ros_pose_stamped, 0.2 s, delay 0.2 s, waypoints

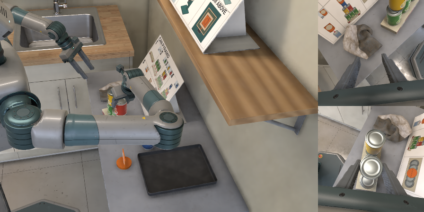R 516 56 162, 0 50 -86, 100 0 0, 57. L 474 354 150, 44 -28 -86, -74 -65 -17, 60. Base. Camera 7 -1086 1225, 40 64 -65, 87 -49 6
right_pose: {position: {x: 0.5161, y: 0.0557, z: 0.1618}, orientation: {x: -0.684, y: -0.682, z: -0.183, w: 0.186}}
right_gripper: {position: 0.0571}
left_pose: {position: {x: 0.4744, y: 0.3535, z: 0.1503}, orientation: {x: 0.868, y: -0.419, z: 0.266, w: 0.031}}
left_gripper: {position: 0.0595}
base: {forward: 0.0000, left: 0.0000, turn_left: 0.000}

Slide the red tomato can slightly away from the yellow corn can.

right_pose: {position: {x: 0.5177, y: 0.0545, z: 0.1578}, orientation: {x: -0.684, y: -0.682, z: -0.184, w: 0.186}}
right_gripper: {position: 0.0471}
left_pose: {position: {x: 0.4742, y: 0.3528, z: 0.1510}, orientation: {x: 0.868, y: -0.419, z: 0.266, w: 0.031}}
left_gripper: {position: 0.0605}
base: {forward: 0.0002, left: -0.0001, turn_left: 0.000}
